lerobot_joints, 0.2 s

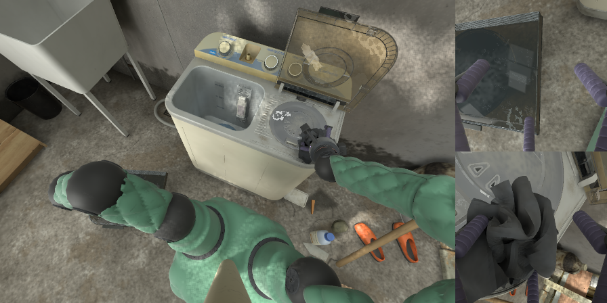R joints -10 -11 45 120 45 -29 40, 488 -138 791, 73 2 -68, 68 2 73, 102. L joints 101 20 79 84 137 56 -20, 84 450 415, 44 43 -79, 70 -71 0, 102. Torso joints 10. Camera 27 26 1458, 38 17 -91, 41 -91 0
{"right_j1.pos": -9.9, "right_j2.pos": -11.3, "right_j3.pos": 45.4, "right_j4.pos": 120.3, "right_j5.pos": 45.1, "right_j6.pos": -28.6, "right_j7.pos": 39.6, "right_grip.pos": 100, "left_j1.pos": 101.4, "left_j2.pos": 19.7, "left_j3.pos": 79.2, "left_j4.pos": 83.6, "left_j5.pos": 137.0, "left_j6.pos": 55.6, "left_j7.pos": -19.8, "left_grip.pos": 100, "t1.pos": 9.7}

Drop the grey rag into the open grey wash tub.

{"right_j1.pos": -9.3, "right_j2.pos": -10.9, "right_j3.pos": 46.7, "right_j4.pos": 119.3, "right_j5.pos": 43.4, "right_j6.pos": -28.9, "right_j7.pos": 40.9, "right_grip.pos": 100, "left_j1.pos": 101.4, "left_j2.pos": 19.7, "left_j3.pos": 79.2, "left_j4.pos": 83.6, "left_j5.pos": 137.0, "left_j6.pos": 55.7, "left_j7.pos": -19.8, "left_grip.pos": 100, "t1.pos": 9.6}
